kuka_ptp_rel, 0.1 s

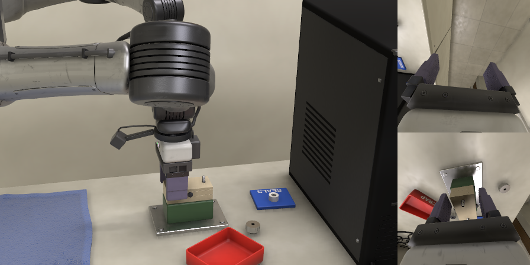R joints 105 36 -125 123 86 -62 85, 408 -151 79, 0 0 -100, 1 100 0, 58. L joints 90 45 -92 118 89 -89 74, 450 174 160, 0 0 -100, 0 100 0, 94. Torso joints 387. Camera 223 -1149 650, 21 89 -42, 97 -22 1

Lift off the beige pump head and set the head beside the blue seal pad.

R: PTP_REL {A1 -0.03, A2 -0.35, A3 -0.58, A4 0.01, A5 -0.61, A6 0.59, A7 0.61}
R: GRIP(18.1)
L: PTP_REL {A1 0.05, A2 0.03, A3 0.02, A4 0.02, A5 0.05, A6 -0.04, A7 -0.02}
